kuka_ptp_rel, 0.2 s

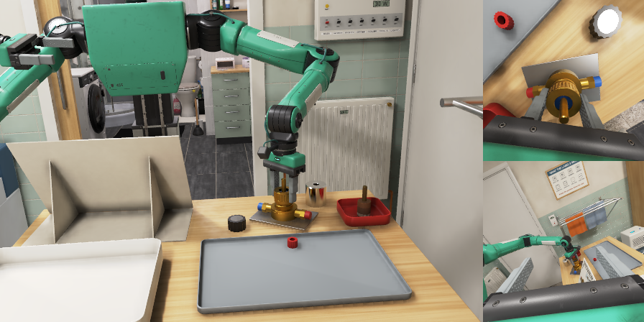R joints 41 39 -19 112 -66 60 -24, 559 -124 472, 13 99 -7, 96 -14 -23, 110. L joints 58 59 -75 92 -106 77 -21, 580 406 70, 1 -1 -100, -80 -60 0, 52. Torso joints 770. Base. Camera 1676 222 551, -94 6 -32, 8 100 -4

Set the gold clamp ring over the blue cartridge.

L: PTP_REL {A1 1.80, A2 0.28, A3 -2.61, A4 0.18, A5 0.54, A6 -1.12, A7 -21.69}
L: GRIP(41.9)
